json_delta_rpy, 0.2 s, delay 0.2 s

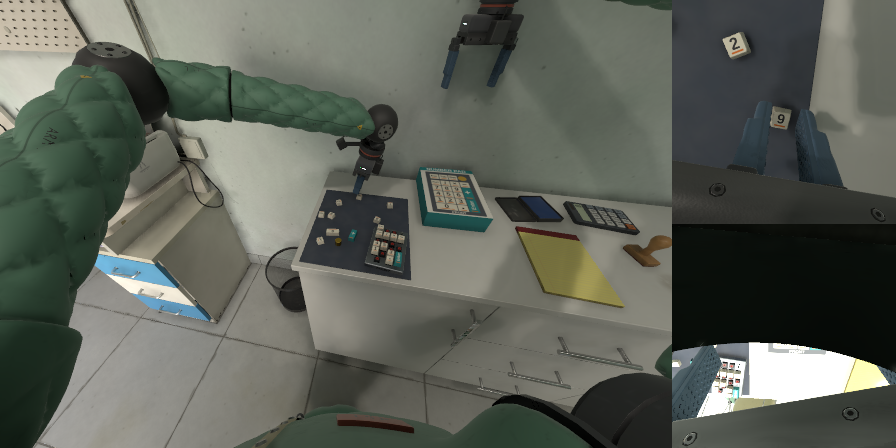R 741 -407 326, 0 0 -100, 0 -100 0, 110. L 724 -145 44, 9 19 -98, 91 -42 0, 21. Camera 144 -14 465, 71 -7 -70, -11 -99 0

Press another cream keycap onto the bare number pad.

{"right": {"position": {"x": -0.1, "y": -0.1, "z": 0.0}}, "left": {"position": {"x": -0.1, "y": 0.4, "z": -14.2}, "rotation": {"roll": 0.1, "pitch": 0.1, "yaw": -0.5}}}
